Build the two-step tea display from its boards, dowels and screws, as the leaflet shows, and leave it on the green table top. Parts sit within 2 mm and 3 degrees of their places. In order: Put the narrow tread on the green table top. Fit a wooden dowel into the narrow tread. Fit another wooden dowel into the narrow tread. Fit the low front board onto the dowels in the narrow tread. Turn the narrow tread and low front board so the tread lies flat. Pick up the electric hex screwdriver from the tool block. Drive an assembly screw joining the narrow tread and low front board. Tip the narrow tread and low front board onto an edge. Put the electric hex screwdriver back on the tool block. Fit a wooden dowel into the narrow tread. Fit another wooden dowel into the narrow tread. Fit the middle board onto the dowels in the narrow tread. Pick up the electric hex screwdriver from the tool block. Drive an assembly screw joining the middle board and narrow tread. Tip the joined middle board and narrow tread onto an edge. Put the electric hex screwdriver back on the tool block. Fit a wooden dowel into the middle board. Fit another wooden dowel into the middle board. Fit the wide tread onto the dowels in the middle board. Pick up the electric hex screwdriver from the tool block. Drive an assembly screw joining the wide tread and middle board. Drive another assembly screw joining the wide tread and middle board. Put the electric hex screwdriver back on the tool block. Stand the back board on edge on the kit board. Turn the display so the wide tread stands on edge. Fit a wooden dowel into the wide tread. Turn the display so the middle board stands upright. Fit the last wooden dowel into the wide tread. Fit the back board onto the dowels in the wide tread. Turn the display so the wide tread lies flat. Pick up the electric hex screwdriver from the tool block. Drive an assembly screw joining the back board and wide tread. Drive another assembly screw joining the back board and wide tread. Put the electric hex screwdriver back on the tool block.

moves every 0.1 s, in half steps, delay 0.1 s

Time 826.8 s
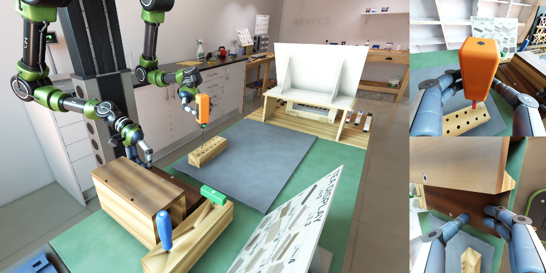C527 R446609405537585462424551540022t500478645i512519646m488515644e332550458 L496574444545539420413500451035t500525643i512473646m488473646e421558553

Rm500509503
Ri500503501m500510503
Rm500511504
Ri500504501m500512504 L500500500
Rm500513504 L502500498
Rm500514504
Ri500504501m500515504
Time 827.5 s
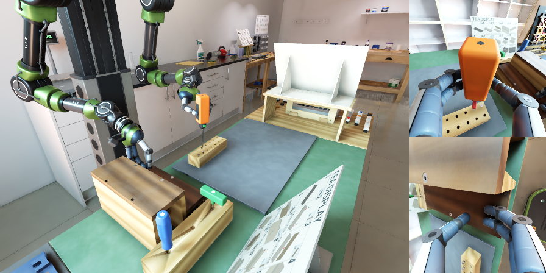C527 R446609405537585462424551540023t500478645i512520646m488516645e332550458 L496574444545539420413500451035t500525643i512473646m488473646e421558553

Rm500516505 L500500500
Rm500517505
Ri500504502m500518505
Rm500519504 L500506500t500461480m500537483
Rm500519504 L498520498500500498500
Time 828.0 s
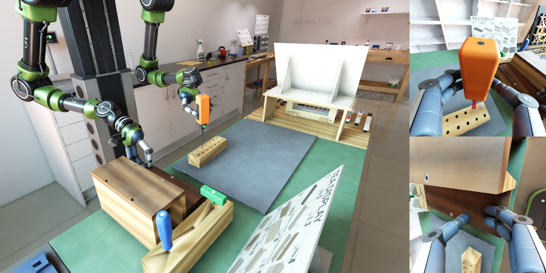C527 R446608405537585462424551540024t500478645i512521647m488517646e333550458 L497574444545539420413500451035t500525643i512473646m488473646e422558553

Ri500503501m500520504 L496528497501500496500
L498524498
Rm500521504 L498514500
Rm500522504 L500510500
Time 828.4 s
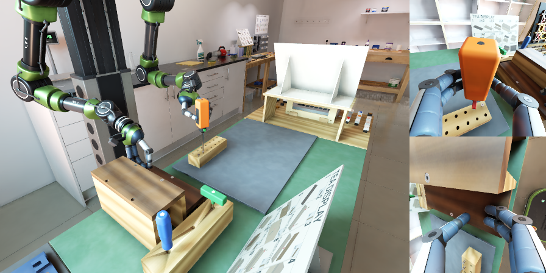C527 R447608405537585462424551540024t500478645i512521647m488517646e333550458 L496578444546539420413502451035t500525643i512473646m488473646e422558554

Rm500523504 L500510502
L500510502
Rm500524504
Ri500502500
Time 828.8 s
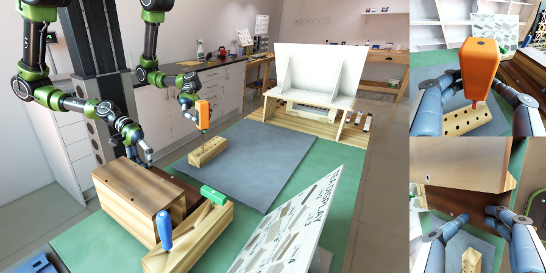C527 R447608405537585462424551540025t500478645i512522647m488518646e333551458 L496580444546538420413502451035t500525643i512473646m488473646e422558554

Rm500525504 L500506500
Ri500501500
Rm500526504
hold
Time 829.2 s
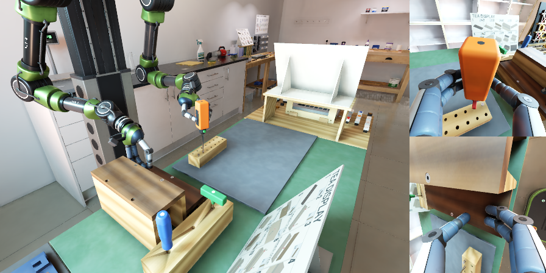C527 R447608405537585462424551540025t500478645i512522647m488518646e333551458 L496580444546538420413502451035t500525643i512473646m488473646e421558554

Rm500527503
Rm500528503
Ri500500501
Ri500499500m500528504
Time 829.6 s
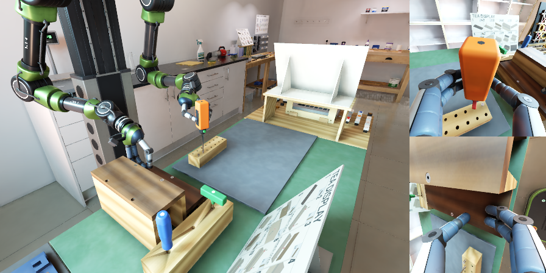C527 R447608405537585462424551540025t500478645i512522647m488519646e333551458 L496580444546538420413502451035t500525643i512473646m488473646e421558554

Rm500529504
hold
hold
Rm500530504
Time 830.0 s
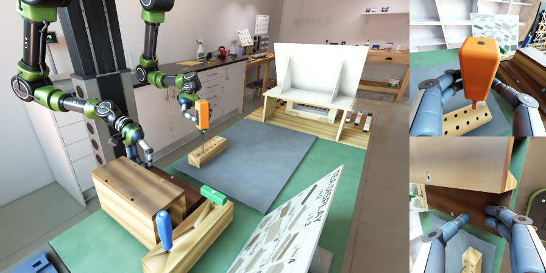C527 R447608405537585462424551540025t500478645i512522647m488519646e333551458 L496580444546538420413502451035t500525643i512473646m488473646e421558554

hold
hold
hold
Rm500531503
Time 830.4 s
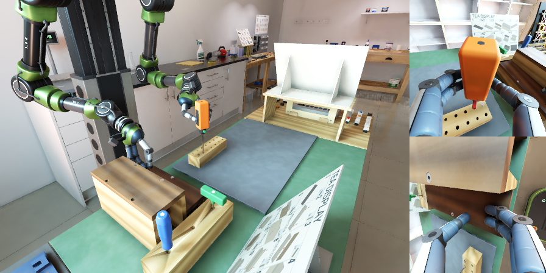C527 R447608405537585462424551540025t500478645i512522647m488520646e333551458 L496580444546538420413502451035t500525643i512473646m488473646e421558554

Lt500462481
L500498500
L502490498
Rm500532503 L502472498
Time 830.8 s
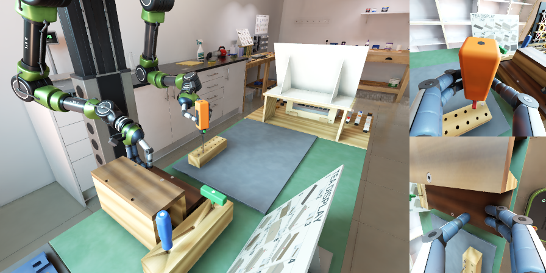C527 R447608405537585462424551540026t500478645i512522647m488520646e333551458 L496580444546539420413502451035t500525643i512473646m488473646e421558554

L502454498
L500444500
L498440498
L491436482
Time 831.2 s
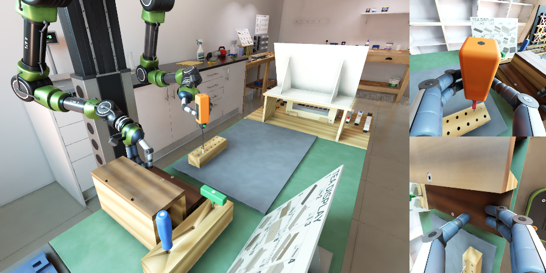C527 R447608405537585462424551540026t500478645i512522647m488520646e333551458 L496572444546539420413502451035t500525643i512473646m488473646e422558554

Rm500532503 L481434463
L471434439
L462436419
Rm500533503 L456438406500502500500
